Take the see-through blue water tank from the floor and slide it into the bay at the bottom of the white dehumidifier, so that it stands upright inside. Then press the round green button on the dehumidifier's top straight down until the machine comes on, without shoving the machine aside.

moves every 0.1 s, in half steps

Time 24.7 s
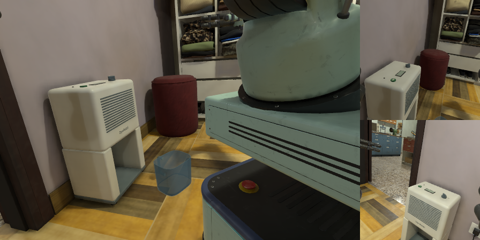C517 R538463471406507466465491593152t500408677i515590678m485590678e636399437 L434465346500507600599484501152t500592677i515409678m485409678e482386291

hold
R494518497501500499500t500504500i500497500m500497500
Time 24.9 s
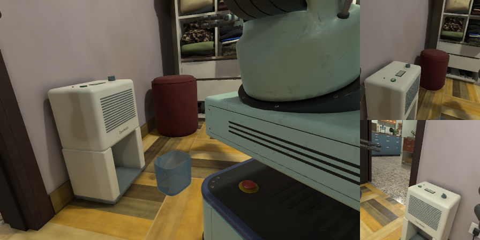C517 R538463471406507466465491593152t500408677i515590678m485590678e636399437 L434465346500507600599484501152t500592677i515409678m485409678e482386291

R485546492502498496500t500507500i500493500m500493500
R476576486500496492500t500510500i500490500m500490500
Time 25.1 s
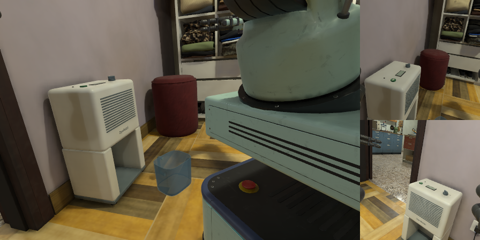C517 R536469470407509465464491593149t500414677i515585679m485585679e635401439 L434465346500507600599484501152t500592677i515409678m485409678e482387291

R471592483502496490500t500510500i500489500m500489500
R468602480503496489500t500509500i500490500m500490500
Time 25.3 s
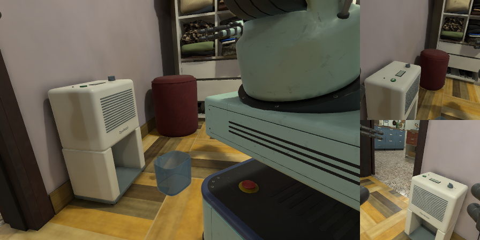C517 R533480468408513463462491592135t500420677i515578679m485578679e632405442 L434465346500507600599484501152t500592677i515409678m485409678e482386291

R467604479502496487500t500507500i500490500m500490500
R468604478502496485500t500506499i500490499m500490499
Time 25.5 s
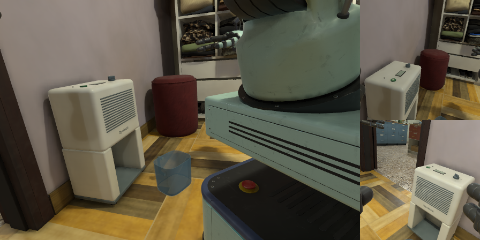C517 R529491465409517462460493591125t500425677i515572679m485572679e628409446 L434465346500507600599484501152t500592677i515409678m485409678e482386291

R467602476503494486500t500506499i500490499m500490499
R466602475505494485500t500506500i500489500m500489500e447540525
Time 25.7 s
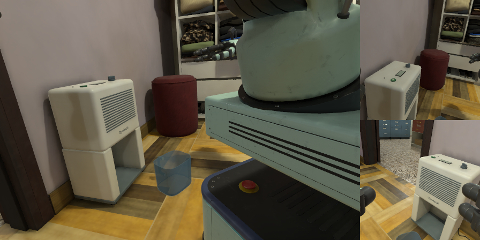C517 R526502463411521459457494590115t500428676i515565678m485565678e624414450 L434465346500507600599484501152t500592677i515409678m485409678e482386291

R467602473503496483500t500508500i500489500m500489500e444540522
R467600470503496483500t500508500i500489500m500489500e444540519
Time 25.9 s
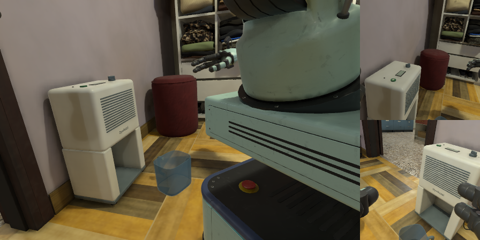C517 R522512460413527458455496589104t500433677i515559678m485559678e618419452 L434465346500507600599484501152t500592677i515409678m485409678e482386291

R467600470503494483500t500509500i500488500m500488500
R466600472505492482500t500508500i500488500m500488500
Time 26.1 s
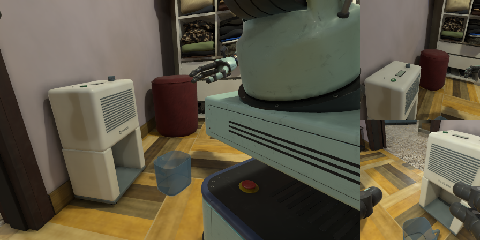C517 R519523457416532456453497588092t500438677i515552678m485552678e612424455 L434465346500507600599484501152t500592677i515409678m485409678e482386291

R466600472508494482500t500509500i500488500m500488500
R466600469508494482500t500509500i500488500m500488500
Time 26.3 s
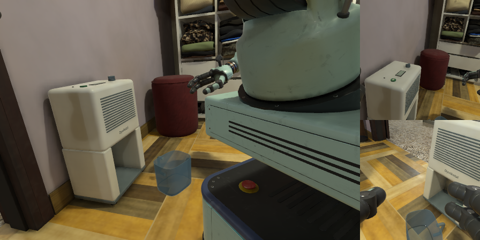C517 R515534454419538455450498587080t500443677i515545678m485545678e606429456 L434465346500507600599484501152t500592677i515409678m485409678e482386291

R464598468508492482500t500509500i500488500m500488500
R464600468508490482500t500509500i500488500m500488500e427550497
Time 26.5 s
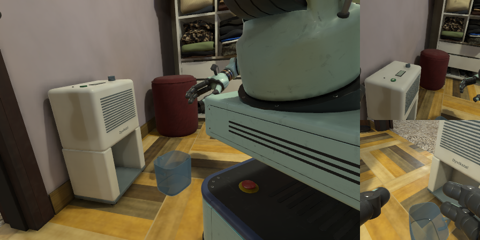C517 R512544450424544453447499585067t500448677i515538678m485538678e600434457 L434465346500507600599484501152t500592677i515409678m485409678e482386291

R464598468508490482500t500510500i500495500m500495500e424552492
R464598468509490483500t500511500i500495500m500495500e427554489
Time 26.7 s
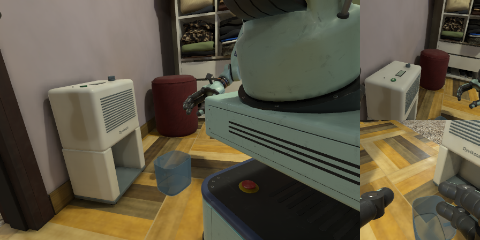C517 R508555447429550451443501582057t500454677i515534678m485534678e592440456 L434465346500507600599484501152t500592677i515409678m485409678e482386291

R464598468510488485500t500512500i500497500m500497500e430556486
R464600468510486485500t500511500e424562480
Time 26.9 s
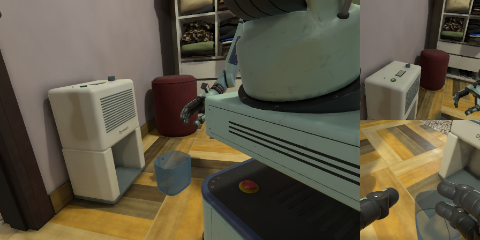C517 R504565443434555449439501580048t500462677i515532678m485532678e584446455 L434465346500507600599484501152t500592677i515409678m485409678e482386291

R463600469512484483500t500505499i500495499m500495499
R463598469513484485500t500501500i500499500m500499500
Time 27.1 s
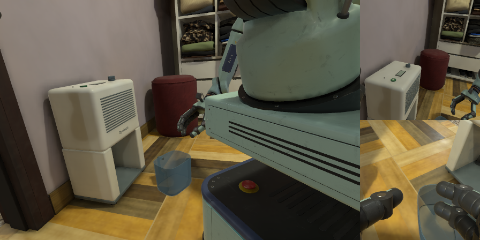C517 R501576440440560447434501575042t500465676i515530678m485530678e576453452 L434465346500507600599484501152t500592677i515409678m485409678e482386291

R463594469513482488500t500502500
R468582475513484491500t500507499i500497500m500497500
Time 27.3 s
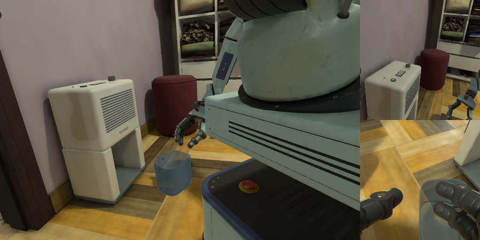C517 R497586437447565446429501571042t500466677i515530678m485530678e569461449 L434465346500507600599484501152t500592677i515409678m485409678e482386291

R474564481510488493500t500513497i500492498m500492498
R485538490507492496500t500500501i500501500m500501500
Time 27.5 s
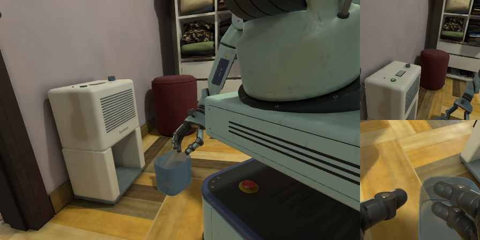C517 R495592435450567446427501568030t500473675i515525677m485525677e564467446 L434465346500507600599484501152t500592677i515409678m485409678e482386291

R493518496t500496501
hold
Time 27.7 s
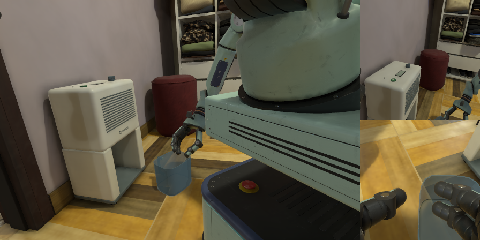C517 R494593435451568446426500567038t500469676i515529678m485529678e563469445 L434465346500507600599484501152t500592677i515409678m485409678e482386291

hold
R501498501
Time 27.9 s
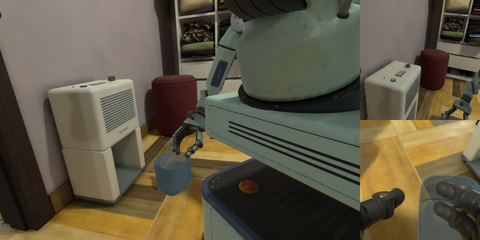C517 R494593435451568446426500567040t500467676i515530678m485530678e563469445 L434465346500507600599484501152t500592677i515409678m485409678e482386291

hold
hold
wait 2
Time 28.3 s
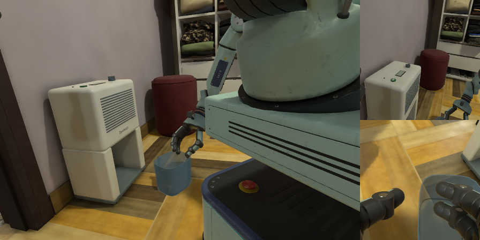C517 R495593435451568446426500567041t500467676i515530678m485530678e563468445 L434465346500507600599484501152t500592677i515409678m485409678e482387291

R499526501509500492500t500502500i500499500m500499500
R497552500516500485500t500505500i500496500m500496500
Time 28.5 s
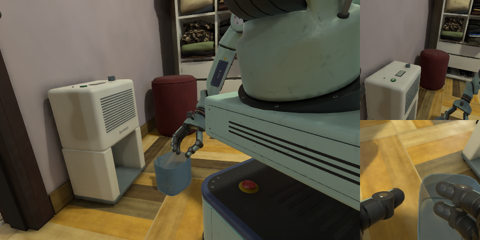C517 R495595435452570448426500567040t500468676i515530678m485530678e562469444 L434465346500507600599484501152t500592677i515409678m485409678e482386291

R497564497519500482500e453522459
R499562499519500482500t500505500i500496500m500496500
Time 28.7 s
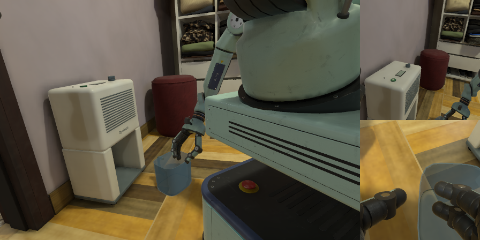C517 R494602435457576452426500567034t500471676i515528678m485528678e558471440 L434465346500507600599484501152t500592677i515409678m485409678e482386291

R499550499517500486500t500505500i500496500m500496500
R499538499515502489500t500505500i500496500m500496500
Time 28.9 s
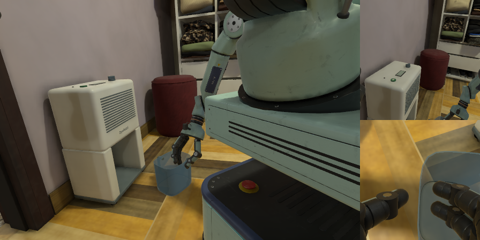C517 R494608435461581457426500567030t500474676i515526678m485526678e554474436 L434465346500507600599484501152t500592677i515409678m485409678e482386291

R500522500t500505500i500496500m500496500
R499506499503500497500t500505500i500496500m500496500
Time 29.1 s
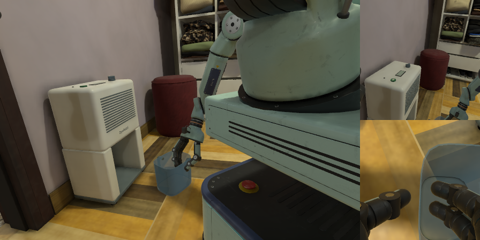C517 R494611435463584460426500568024t500477676i515523678m485523678e552474434 L434465346500507600599484501152t500592677i515409678m485409678e482386291

R500500500t500505500i500496500m500496500
Rt500505500i500496500m500496500
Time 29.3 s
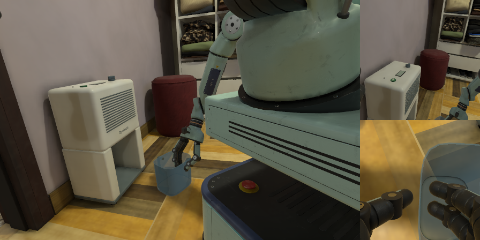C517 R494611435464584460426500567019t500480676i515521678m485521678e552474434 L434465346500507600599484501152t500592677i515409678m485409678e482386291

Rt500505500i500496500m500496500
Rt500504500i500496500m500496500
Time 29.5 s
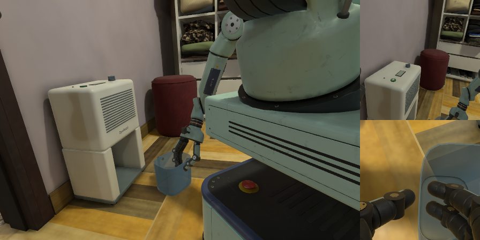C517 R494611435464584460426500567014t500483676i515519678m485519678e552474434 L434465346500507600599484501152t500592677i515409678m485409678e482386291

Rt500504500i500496500m500496500
Rt500504500i500496500m500496500
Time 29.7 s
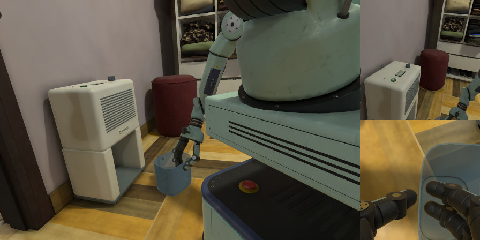C517 R494611435464584460426500567009t500485676i515516678m485516678e552474434 L434465346500507600599484501152t500592677i515409678m485409678e482386291

Rt500504500i500496500m500496500
Rt500504500i500496500m500496500
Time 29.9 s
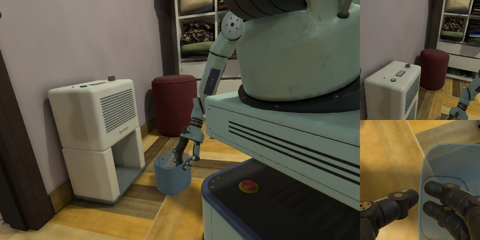C517 R494611435464584460426500567004t500487676i515514678m485514678e552474434 L434465346500507600599484501152t500592677i515409678m485409678e482386291

Rt500502500i500496500m500496500
Rt500499500i500496500m500496500
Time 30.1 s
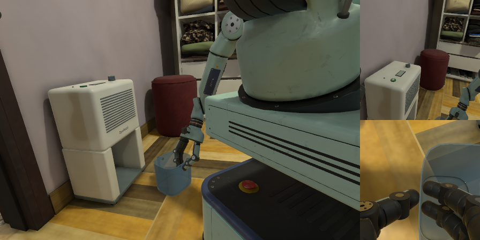C517 R494611435464584460426500567001t500488677i515512678m485512678e552474434 L434465346500507600599484501152t500592677i515409678m485409678e482386291

Ri500496500m500501500
Rt500504498i500498499m500498499
Rt500513495i500493497m500492497
Rt500520491i500488494m500486494
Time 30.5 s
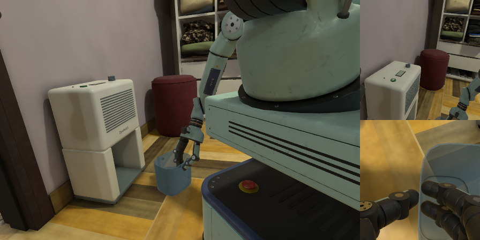C517 R494611435464584460426500567000t500490676i515510678m485511678e552474434 L434465346500507600599484501152t500592677i515409678m485409678e482386291

Rt500521489i500485493m500485493
Rt500520490m500485493
R499498501500502500500
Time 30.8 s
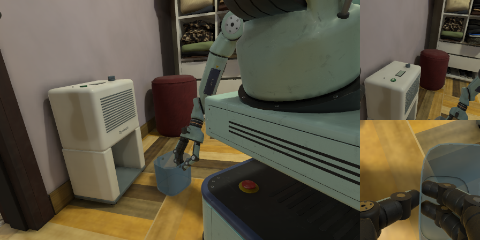C517 R494611435463584460426500567000t500491676i515510677m485510677e552474434 L434465346500507600599484501152t500592677i515409678m485409678e482386291

R496498498500508500500
R492498494500516500500
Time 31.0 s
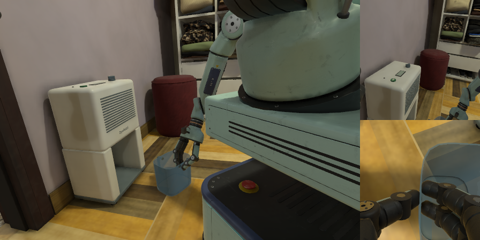C517 R494611435462584461429500570000t500491676i515510677m485511677e552474434 L434465346500507600599484501152t500592677i515409678m485409678e482386291

R488500490500526500500
R485498490500532500500
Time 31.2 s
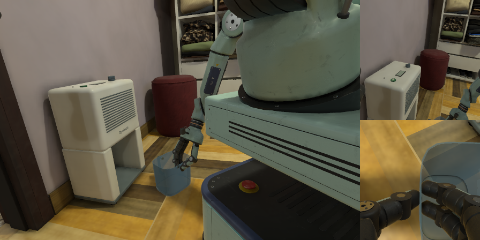C517 R492611434458584465436500577000t500491676i515510677m485511677e552473435 L434465346500507600599484501152t500592677i515409678m485409678e482386291

R483498488500536500500
R482498489500538500500e515488516
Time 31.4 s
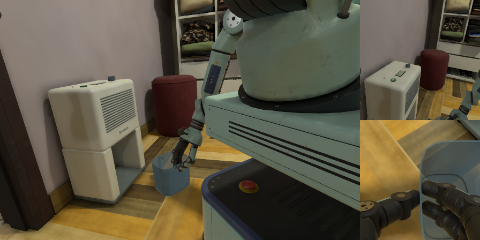C517 R490611433454584471447500585000t500491676i515509677m485512678e554471436 L434465346500507600599484501152t500592677i515409678m485409678e482386291

R483498491500534500500e516494518
R486498494500528500500m500482493e526504528
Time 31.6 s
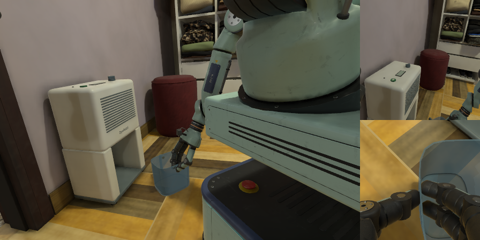C517 R488611432451584477457500590000t500491676i515509677m485512678e555470438 L434465346500507600599484501152t500592677i515409678m485409678e482387291

R486498494500524500500e533508532
R489498494499522501500e522506521 Le500498500
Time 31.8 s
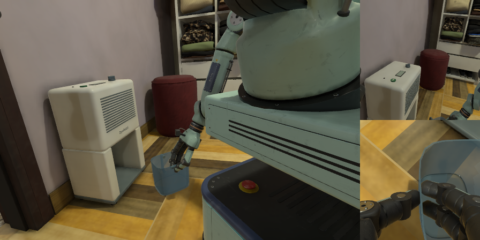C517 R487610431449584481465500594000t500491676i515509677m485512678e558471441 L434465346500507600599484501152t500592677i515409678m485409678e481386291

R490500493499520501500
R490500495500518500500
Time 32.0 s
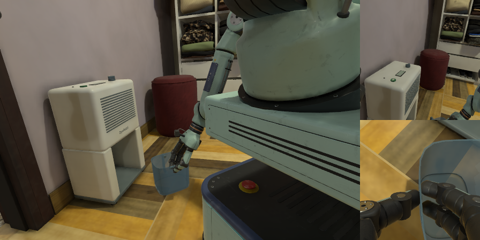C517 R486611431448584484471500596000t500491676i515509677m485512678e558471441 L434465346500507600599484501152t500592677i515409678m485409678e481386291

R489498497500518500500e455486454
R486498499500522500500e446482439
